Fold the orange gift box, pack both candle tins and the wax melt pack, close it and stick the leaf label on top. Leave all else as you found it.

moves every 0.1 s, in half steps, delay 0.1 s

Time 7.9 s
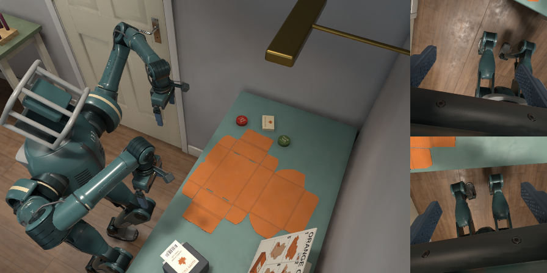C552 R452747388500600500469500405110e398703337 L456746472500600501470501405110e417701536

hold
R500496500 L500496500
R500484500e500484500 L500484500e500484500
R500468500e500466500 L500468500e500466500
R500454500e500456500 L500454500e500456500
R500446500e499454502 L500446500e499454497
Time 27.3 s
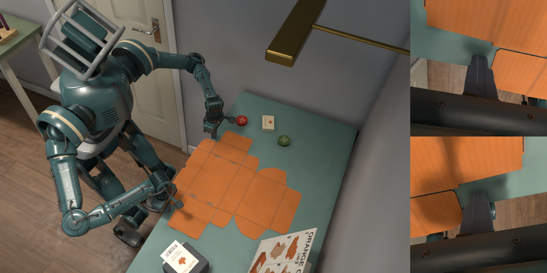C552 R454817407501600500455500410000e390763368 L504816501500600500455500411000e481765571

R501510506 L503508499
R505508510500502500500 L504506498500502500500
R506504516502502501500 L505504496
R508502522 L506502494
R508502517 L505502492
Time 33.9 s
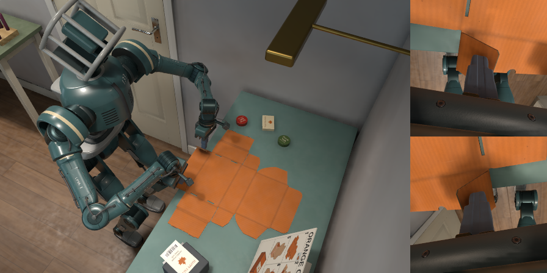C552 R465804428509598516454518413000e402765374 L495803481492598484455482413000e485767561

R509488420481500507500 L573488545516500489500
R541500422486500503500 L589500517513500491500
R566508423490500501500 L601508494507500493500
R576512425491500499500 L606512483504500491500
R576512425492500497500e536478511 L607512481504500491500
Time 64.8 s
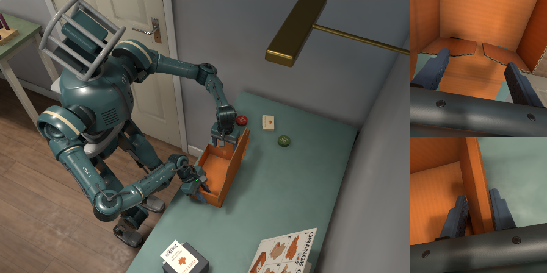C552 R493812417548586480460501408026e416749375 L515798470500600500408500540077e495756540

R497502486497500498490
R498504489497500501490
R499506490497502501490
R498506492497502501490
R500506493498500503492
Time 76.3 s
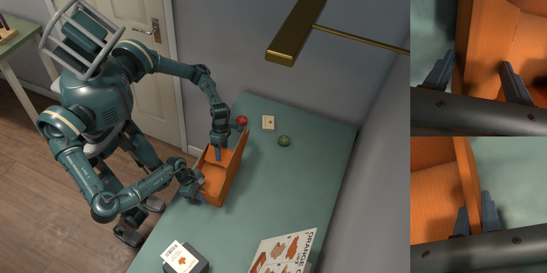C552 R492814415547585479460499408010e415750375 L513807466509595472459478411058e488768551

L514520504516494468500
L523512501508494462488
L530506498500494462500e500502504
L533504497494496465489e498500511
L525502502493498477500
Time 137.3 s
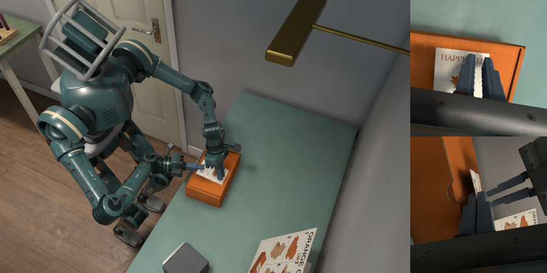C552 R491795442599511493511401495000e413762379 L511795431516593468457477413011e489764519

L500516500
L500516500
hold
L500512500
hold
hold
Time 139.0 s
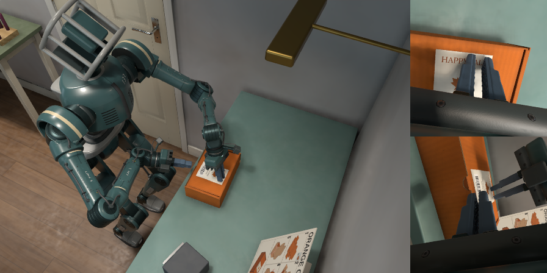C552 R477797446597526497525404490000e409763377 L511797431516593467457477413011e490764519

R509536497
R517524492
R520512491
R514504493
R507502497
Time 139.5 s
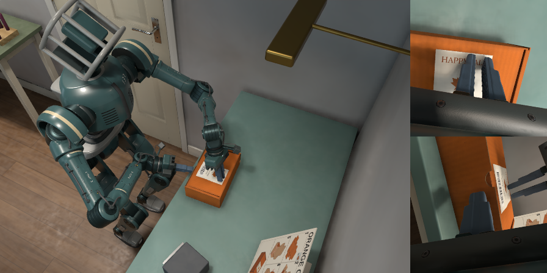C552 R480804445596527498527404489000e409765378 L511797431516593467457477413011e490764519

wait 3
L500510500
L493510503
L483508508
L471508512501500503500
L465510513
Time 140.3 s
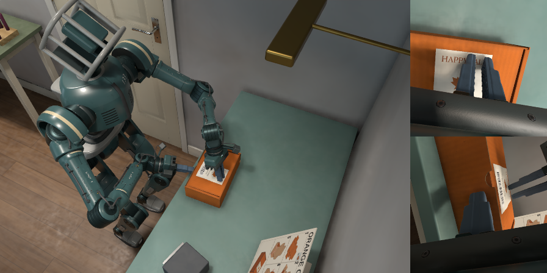C552 R480804445596527498527404489000e409765378 L509796432517593467457477413011e489765521

L465510513
L466508512
L465508513
L465506513
L466506512
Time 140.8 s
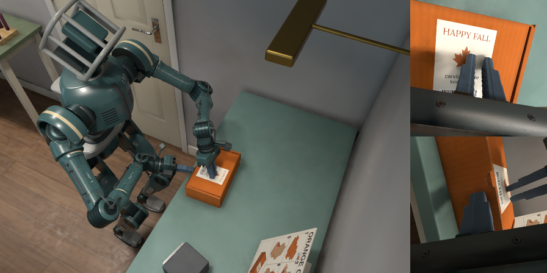C552 R480804445596527498527404489000e409765378 L502797435518593467456477413011e489767524

L468506513
L468506513
L468506513
L468506513501500503500
L468506513
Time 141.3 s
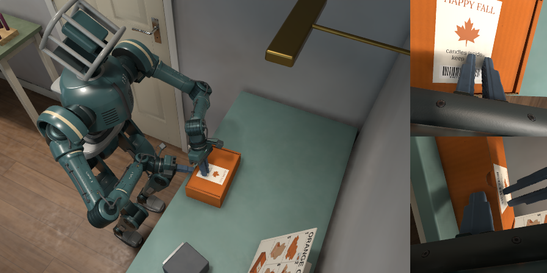C552 R480804445596527498527404489000e409765378 L493797438517593467457477413011e488770526

L475506510
L487506506501500503500
hold
hold
hold
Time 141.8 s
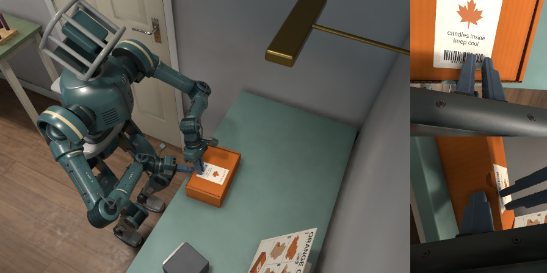C552 R480804445596527498527404489000e409765378 L491797439516593467457477413011e487771527

R479486482e486486481 L495472508
R457474463500500500510e465474461 L491442518502500501505
R459472460500500500508e459472460 L489442531
R474476462500500500517e464472467 L486464544500500500515
R482480465 L486474548
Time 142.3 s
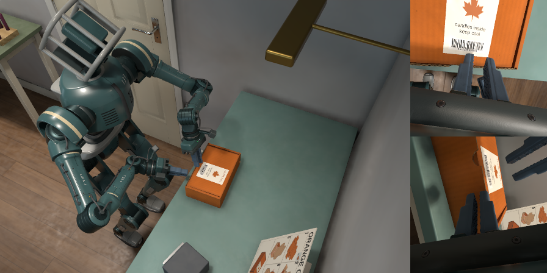C552 R472798436596527498527404489014e401759370 L487786447516593467457477413029e489767530

R484480466500500500524 L483476549500500500521
R485480464 L481476547e508486536
R485478464500500500520 L483476549502500501521e515470543
R485478464 L485476550e517462544
R483480463500500500519 L483476549500500500520e515460547
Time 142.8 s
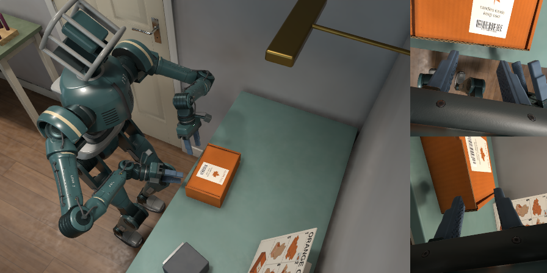C552 R468792426596527498527404489051e390751363 L483780460516593467457477413064e492762541

R483480463 L483476546e510468544
R484478466500500500532 L484476544500500500520
R485480464 L492486528502500501500
R484480466
R490488479 L500500500
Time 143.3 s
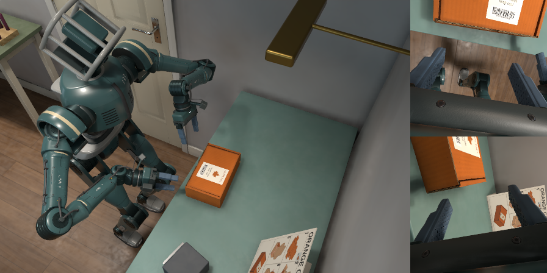C552 R463787417596528498527404489088e377744358 L480776468516593467457477413088e493757549

R497496493
hold
hold
hold
hold
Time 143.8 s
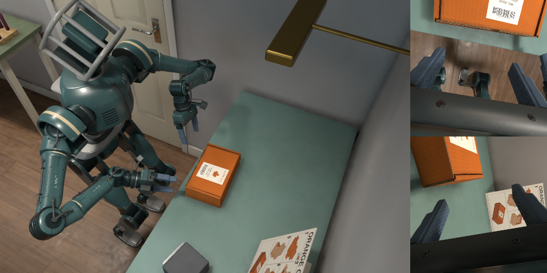C552 R463787417596527498527404489088e375743358 L480775468516593468457477413088e494757548

hold
hold
hold
hold
hold
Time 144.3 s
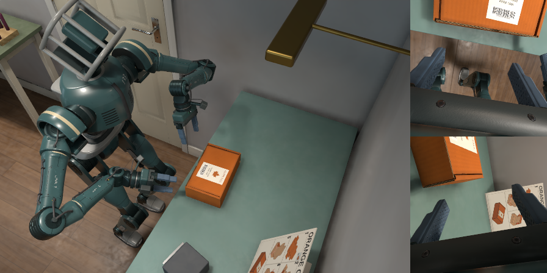C552 R463787417596527498527404489088e375743358 L480775468516593468457477413088e494757548

done
